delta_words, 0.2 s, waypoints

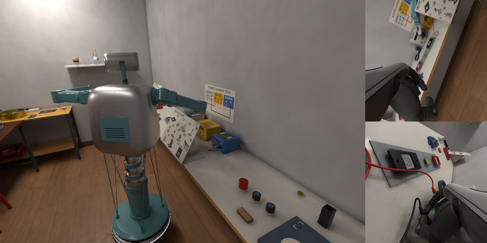R 35 659 1586, 32 93 16, -45 0 89, 1, tips 20 35 107, 19 56 108, 7 45 62. L -710 445 1581, -5 94 34, -99 0 -15, 9, tips 18 -30 106, 18 -64 108, 6 -44 74. Base. Camera 698, -1 36 93, 100 4 0

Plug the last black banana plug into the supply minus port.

R right 9 away 3 tipaway 0 close 1t500518489i503483489m500500500 L right 1 tipaway 0 open 1t500500500i500500500m500500500 B500500500
